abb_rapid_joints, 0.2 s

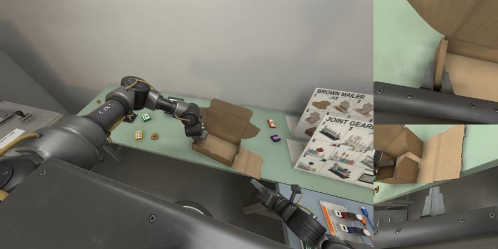R joints 40 64 -115 131 38 -31 -102, 365 -235 36, 66 48 -58, 16 -85 -51, 0. L joints 78 15 -110 96 -54 -43 -27, 564 74 27, 51 -10 -86, -20 -98 -1, 9. Torso joints 734. Base. Camera 120 22 664, 60 19 -78, 30 -95 0
T_ROB_R: MoveAbsJ [39.8,64.2,-114.6,130.6,38.3,-30.9,-101.7], vmax, fine, tool0;
T_ROB_R: g_MoveTo 0.0;
T_ROB_L: MoveAbsJ [77.7,14.6,-110.1,96.3,-54.2,-43.0,-27.4], vmax, fine, tool0;
T_ROB_L: g_MoveTo 9.0;
Set_torso [733.6];
Set_base [0.0,0.0,0.0];

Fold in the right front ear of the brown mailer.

T_ROB_R: MoveAbsJ [33.3,60.1,-112.5,129.8,48.3,-35.8,-101.0], vmax, fine, tool0;
T_ROB_R: g_MoveTo 0.1;
T_ROB_L: MoveAbsJ [76.2,15.1,-111.7,96.6,-49.6,-47.1,-29.8], vmax, fine, tool0;
T_ROB_L: g_MoveTo 0.0;
Set_base [-0.1,0.0,0.0];
